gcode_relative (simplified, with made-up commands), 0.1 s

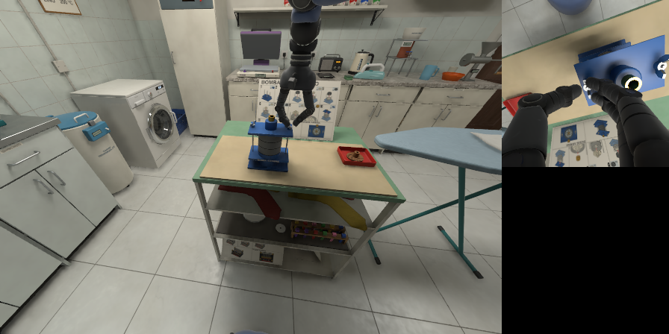R 739 -80 208, -1 -1 -100, 39 92 -1, 11, tips 0 -18 173, 15 10 177, -15 22 179. Base. Camera 141 6 464, 77 8 -63, 11 -99 0

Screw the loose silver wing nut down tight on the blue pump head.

G91 G1 X-0.2 Y1.1 Z10.9 A0.0 B-0.2 C5.7 S6.5
M100 (index) 0.0 2.6 -0.1
